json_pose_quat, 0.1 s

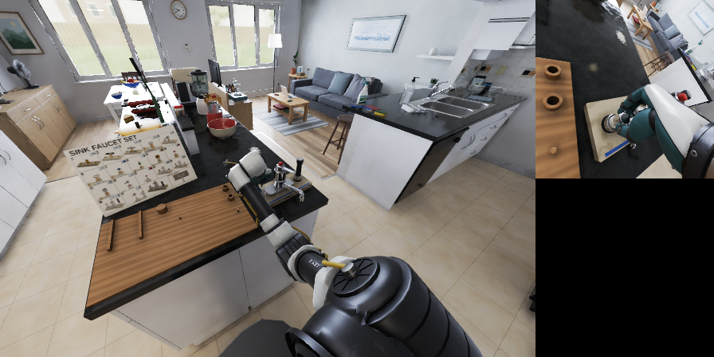R 531 -432 96, 0 0 -100, 61 -79 0, 16, tips 14 28 124, 23 59 125, 6 60 125, -10 43 56, -22 42 51. Base. Head -42 38. Camera 58 -62 624, 58 -52 -63, -67 -74 0
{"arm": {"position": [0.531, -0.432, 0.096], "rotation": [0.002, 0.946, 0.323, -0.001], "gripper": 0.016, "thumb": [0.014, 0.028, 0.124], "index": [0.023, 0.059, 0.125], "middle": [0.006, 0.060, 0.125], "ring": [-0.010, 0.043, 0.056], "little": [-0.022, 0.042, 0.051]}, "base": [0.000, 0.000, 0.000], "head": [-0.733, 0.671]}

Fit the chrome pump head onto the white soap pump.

{"arm": {"position": [0.530, -0.433, 0.095], "gripper": 0.014, "middle": [0.006, 0.061, 0.125], "ring": [-0.011, 0.042, 0.056], "little": [-0.021, 0.042, 0.052]}}
